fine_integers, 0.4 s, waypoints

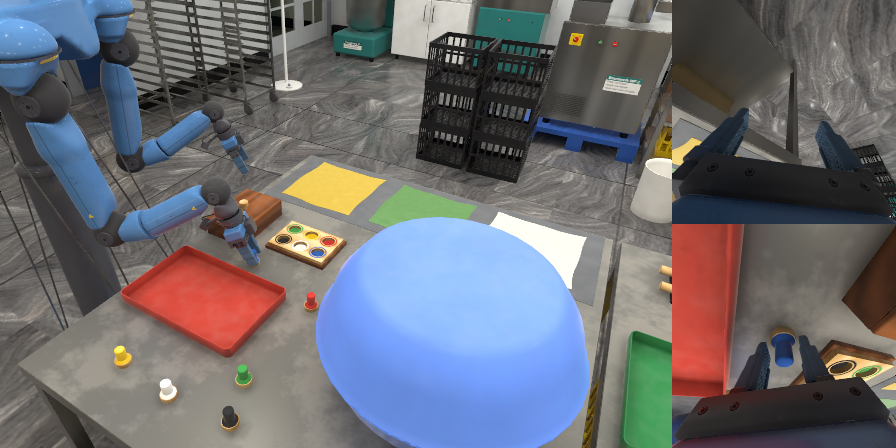R 510 -209 29, 34 0 -94, -2 100 0, 42. L 387 331 34, 37 6 -93, -17 98 0, 94. Base. Camera 749 -1204 846, -1 82 -58, 100 1 1
50985,-20863,2883,-275,27981,-15,4200,38721,33072,3408,-2407,27473,462,9400,0,0,0

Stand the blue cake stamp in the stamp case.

50951,-20850,2897,-272,27967,-15,3900,38722,33074,3394,-2407,27472,461,9400,0,1,0
